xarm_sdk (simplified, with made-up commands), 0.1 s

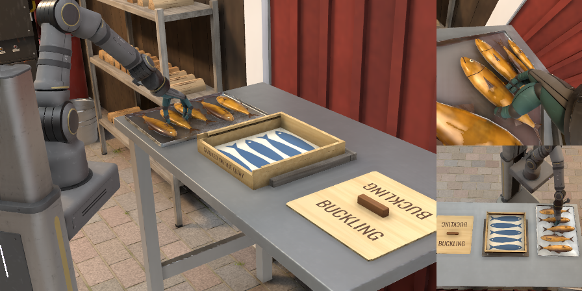R 471 -161 881, 1 0 -100, 74 -67 0, 45, tips 13 10 105, 18 67 105, 3 67 105. Base. Camera -1083 -807 1525, 87 29 -41, 29 -96 -5
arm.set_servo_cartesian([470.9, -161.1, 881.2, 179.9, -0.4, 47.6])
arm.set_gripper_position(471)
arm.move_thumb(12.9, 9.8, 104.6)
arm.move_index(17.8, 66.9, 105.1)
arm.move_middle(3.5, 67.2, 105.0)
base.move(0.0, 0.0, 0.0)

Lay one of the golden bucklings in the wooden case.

arm.set_servo_cartesian([470.8, -160.7, 894.5, 179.9, -0.4, 47.6])
arm.set_gripper_position(303)
arm.move_thumb(12.9, 18.6, 103.8)
arm.move_index(17.8, 60.4, 104.3)
arm.move_middle(3.5, 62.4, 104.3)
base.move(0.0, 0.1, 0.0)
